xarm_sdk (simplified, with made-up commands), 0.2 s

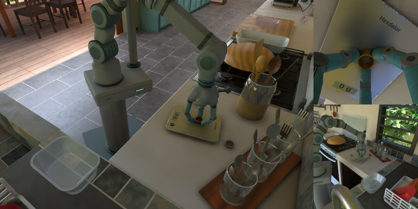R 540 241 37, 0 0 -100, 68 -74 0, 29, tips 0 -24 178, 21 12 179, -22 12 179. Camera 1009 -216 640, -68 36 -64, 46 89 1
arm.set_servo_cartesian([539.8, 241.0, 37.1, -179.8, 0.0, 42.6])
arm.set_gripper_position(132)
arm.move_thumb(0.0, -23.5, 178.2)
arm.move_index(21.3, 11.8, 179.0)
arm.move_middle(-21.5, 11.7, 179.1)

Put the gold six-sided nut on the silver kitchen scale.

arm.set_servo_cartesian([539.9, 241.1, 39.8, -179.9, 0.0, 42.6])
arm.set_gripper_position(167)
arm.move_thumb(0.0, -28.5, 178.2)
arm.move_index(25.4, 14.8, 179.0)
arm.move_middle(-25.5, 13.7, 179.1)
